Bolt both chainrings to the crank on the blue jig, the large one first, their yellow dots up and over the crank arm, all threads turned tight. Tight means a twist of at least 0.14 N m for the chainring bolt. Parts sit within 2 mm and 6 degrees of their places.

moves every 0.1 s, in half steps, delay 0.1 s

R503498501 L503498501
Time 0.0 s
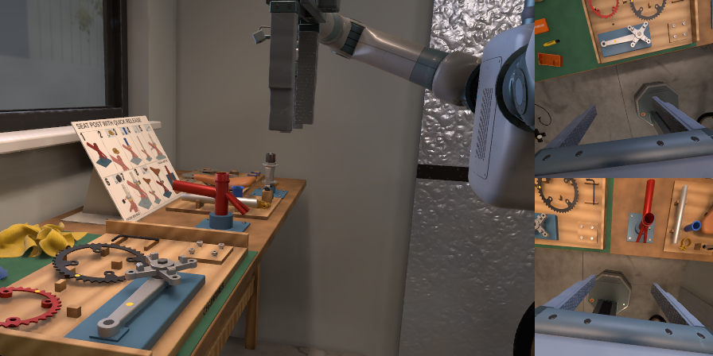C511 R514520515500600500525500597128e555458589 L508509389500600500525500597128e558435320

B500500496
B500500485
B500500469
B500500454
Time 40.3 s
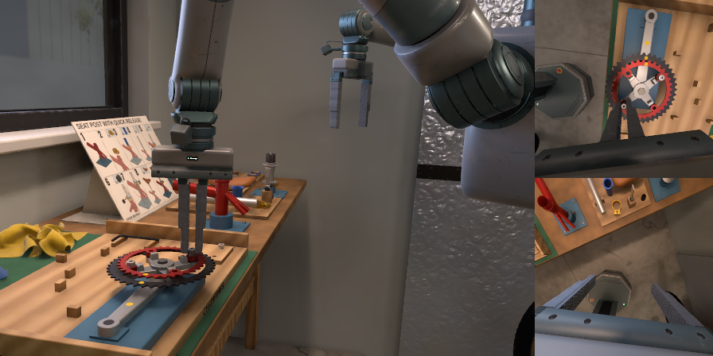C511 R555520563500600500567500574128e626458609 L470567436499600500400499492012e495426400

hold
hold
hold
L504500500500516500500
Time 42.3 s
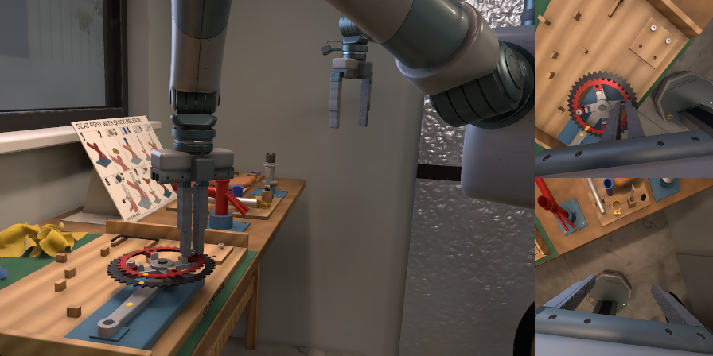C511 R555520563500600500567500574128e626458609 L470568436500600500592500538011e493449372

L504500500500646500500e496526486
L504500500500646500500
L504500500500646500500
L504500500498646501500
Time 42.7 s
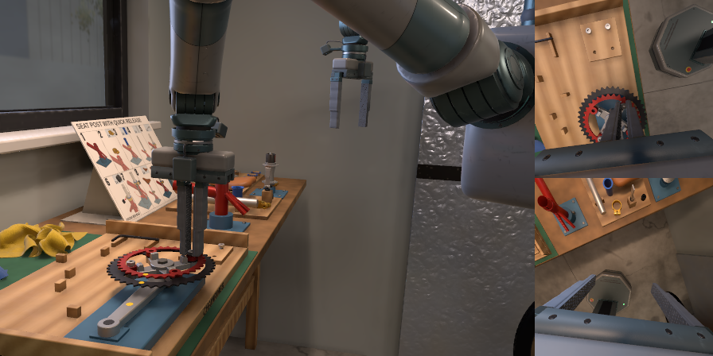C511 R555520563500600500567500574128e626458609 L470568436499600500590500457011e493453369

L504500500498646501500
L504500500500646500500
L504500498499646498500
L504500498499646498500
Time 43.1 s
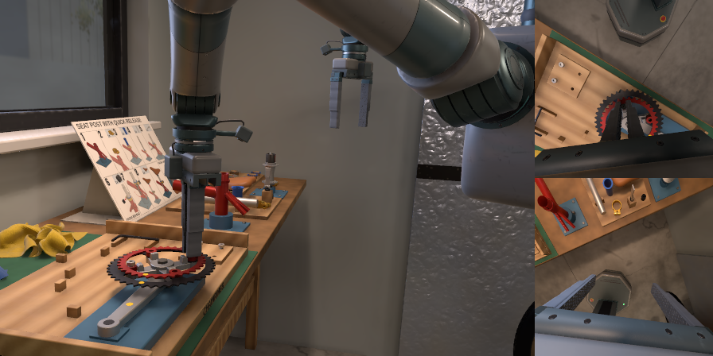C511 R555520563500600500567500574128e626458609 L470568436499600500529500404011e493457366

L504500498500646500500e497512499
L504498498500646500500
L504498498498638501510
L504498500498600501509
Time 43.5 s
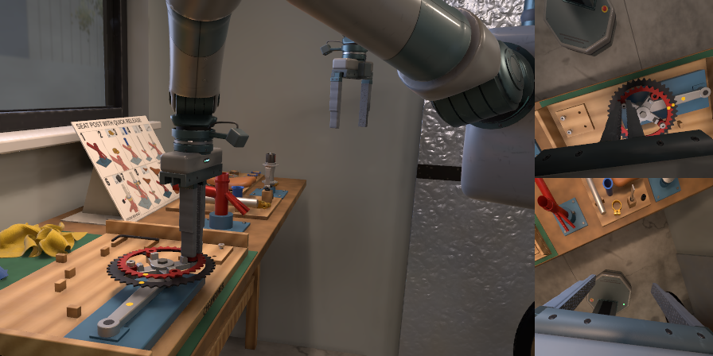C511 R555520563500600500567500574128e626458609 L470568436500600500449500414020e493459365

hold
L503498501500520500500
hold
L502498499
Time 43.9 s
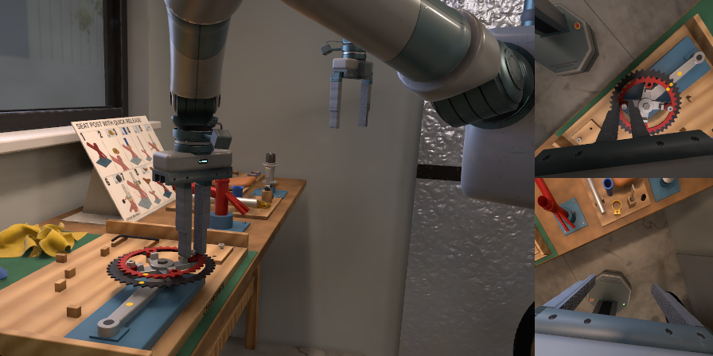C511 R555520563500600500567500574128e626458609 L470568436499600500430500429020e493459365

hold
hold
L503490501500498500500
L502484504500494500500
L500474520500474500500
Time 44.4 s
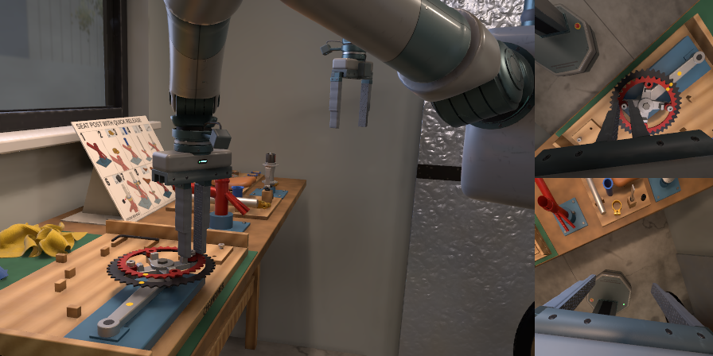C511 R555520563500600500567500574128e626458609 L470567436500600500431500428020e493459365

L500470538500450500500
L497474561500416500500
L496480581500392500503
L495488595500374500500
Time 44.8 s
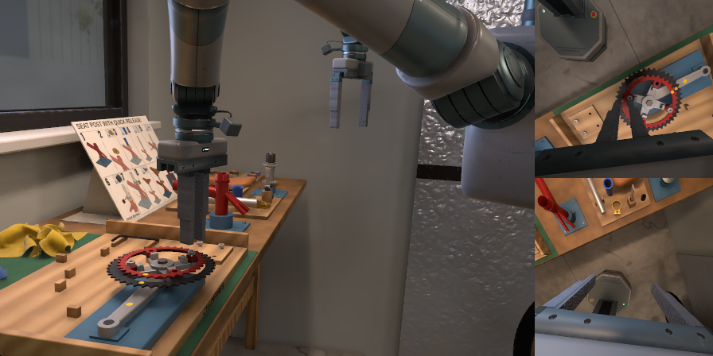C511 R555520562500600500567500574128e626458609 L469563444500600500464499407023e490452375

L494494602502366499500
L495496604503364501500
L495498604503364501500e479452640
L495498604501364502500e487454643
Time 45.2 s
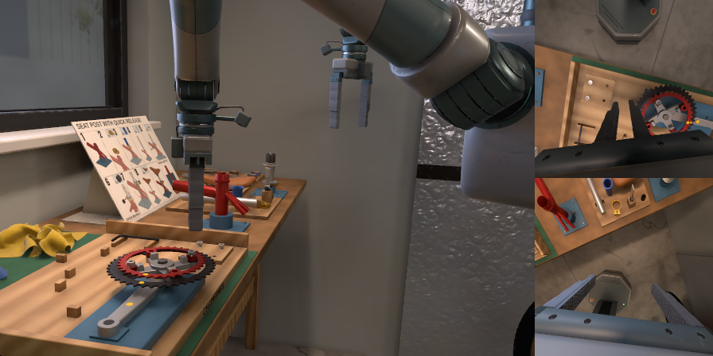C511 R555520563500600500567500574128e626458609 L468563461500600500539500408023e485443396

L494498602501362502503e494460644
L495508595503362501500e498472638
L495520584503364501500e499484626
L496542563502368499500e484520589
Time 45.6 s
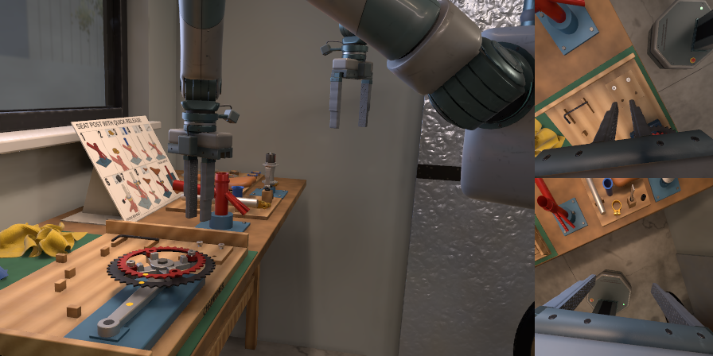C511 R555520563500600500567500574128e626458609 L467564477500600499593500463026e485437419

L498556543502376499500e468556546
L500556524502400499500e464568512
L500546513503426501500e469562499
L501528506501456502500e478546495
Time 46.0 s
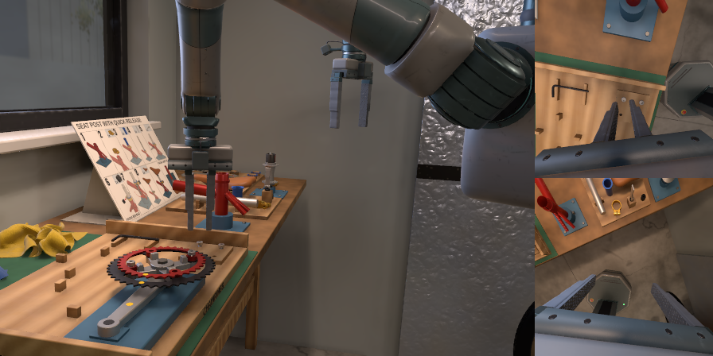C511 R555520563500600500567500574128e626458609 L466574484500600500596500527026e480445425

L502514504e484534490
Le488526488
hold
hold
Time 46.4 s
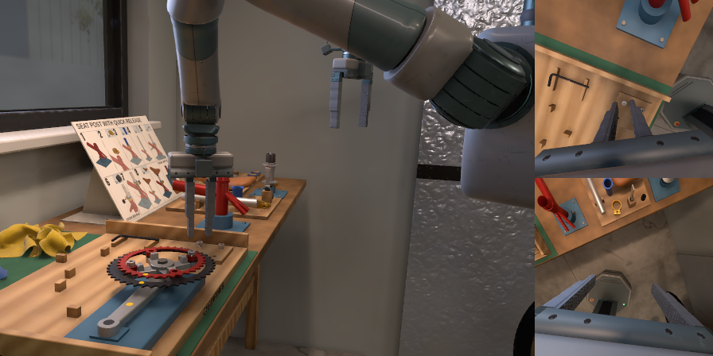C511 R555520563500600500567500574128e626458609 L466575484500600500594500533026e478449423

Le496512495
L502498499
hold
hold
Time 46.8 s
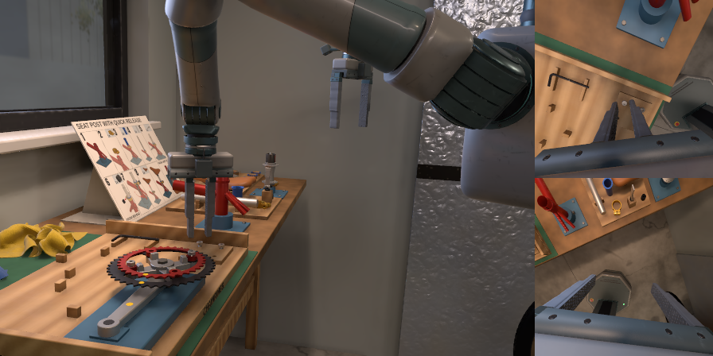C511 R555520563500600500567500574128e626458609 L466575484500600500594500533026e478450422

hold
L504502498
L504508500500498500495
L504516500
L504520500500496500500
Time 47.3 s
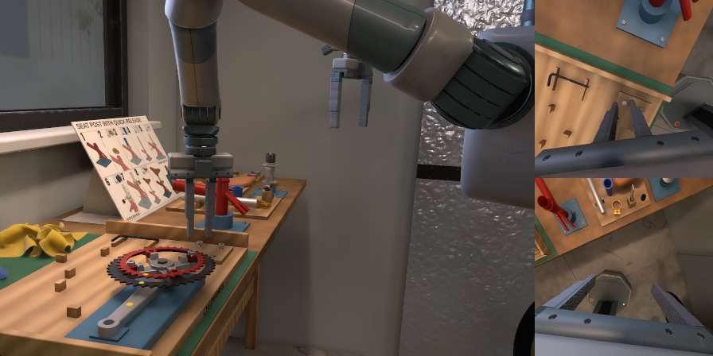C511 R555520563500600500567500574128e626458609 L466576484500600500594500533021e478451422

L504520498
L502514499
L502506499
L503502501500500500497
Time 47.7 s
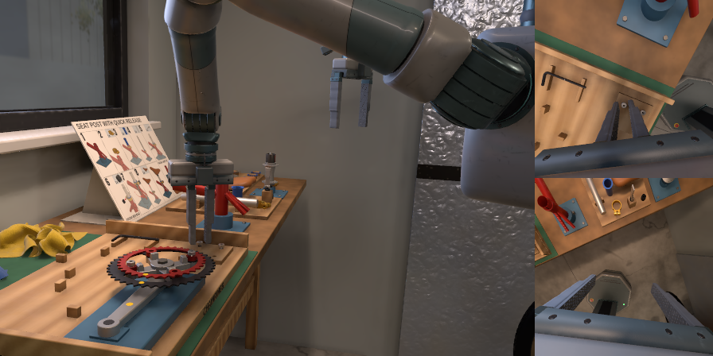C511 R555520563500600500567500574128e626458609 L466580484500600500594500535021e477453423

hold
L503498501500500500482
hold
hold
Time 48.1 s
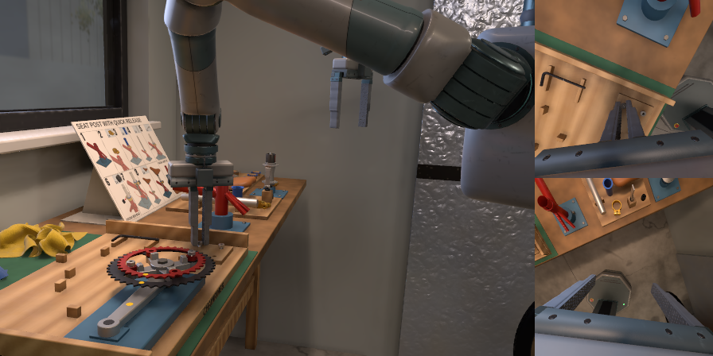C511 R555520563500600500567500574128e626458609 L466580484500600500594500535012e477453424

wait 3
L504492498
L504484498
L504468498
L503454497500496500500
